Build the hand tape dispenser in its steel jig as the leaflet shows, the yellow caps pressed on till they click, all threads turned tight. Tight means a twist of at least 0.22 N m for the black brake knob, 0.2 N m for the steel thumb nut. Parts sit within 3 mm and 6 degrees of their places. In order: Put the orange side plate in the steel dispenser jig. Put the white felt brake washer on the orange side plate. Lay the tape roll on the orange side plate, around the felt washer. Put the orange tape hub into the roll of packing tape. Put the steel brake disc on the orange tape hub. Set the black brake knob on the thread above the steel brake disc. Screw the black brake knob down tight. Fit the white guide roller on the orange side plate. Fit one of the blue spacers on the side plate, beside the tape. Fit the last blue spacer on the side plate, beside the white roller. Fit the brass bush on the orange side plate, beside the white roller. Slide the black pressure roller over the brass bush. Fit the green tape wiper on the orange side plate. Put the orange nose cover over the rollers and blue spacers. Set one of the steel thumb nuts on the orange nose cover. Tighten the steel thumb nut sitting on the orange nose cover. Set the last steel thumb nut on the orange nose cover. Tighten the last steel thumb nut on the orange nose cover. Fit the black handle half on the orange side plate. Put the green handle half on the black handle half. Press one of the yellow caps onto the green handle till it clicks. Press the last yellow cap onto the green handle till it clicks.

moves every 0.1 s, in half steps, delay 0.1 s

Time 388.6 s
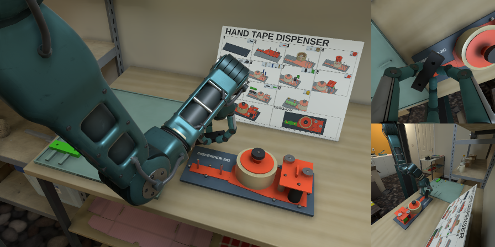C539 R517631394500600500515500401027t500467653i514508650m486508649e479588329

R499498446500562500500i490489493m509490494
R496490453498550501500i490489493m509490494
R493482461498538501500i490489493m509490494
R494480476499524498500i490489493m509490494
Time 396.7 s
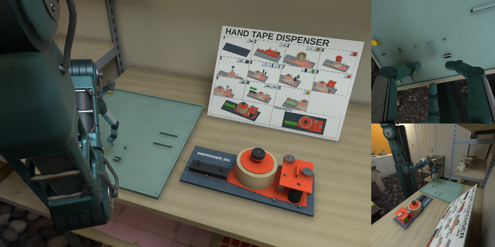C539 R434634401501600500548500413060t500462652i533519652m467519653e457598325

R405506534501480502500
R426520527501486502500
R449532520501492502500
R472536512501496502500
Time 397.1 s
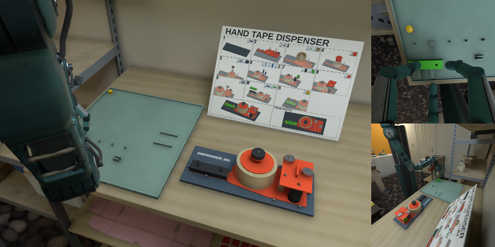C539 R414636408501600500561499421060t500461652i533519652m467519653e449594335

R492530506
R499520503
R500512500
hold
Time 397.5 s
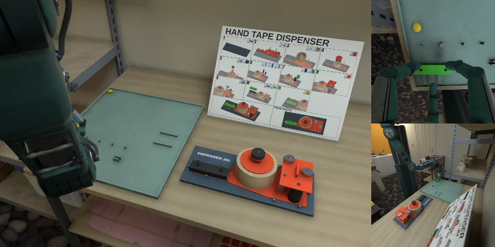C539 R410643410500600500562500422060t500461652i533519652m467519653e448594337

hold
hold
R503508501
R505518502
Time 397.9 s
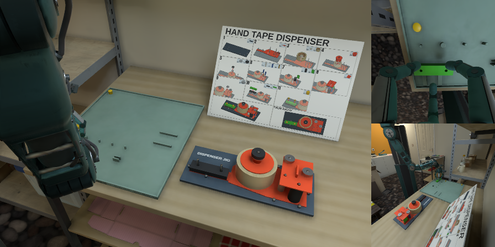C539 R410643410500600500562500422060t500461652i533519652m467519653e448594336

R504524500
R501524502
R500520500
R500514500
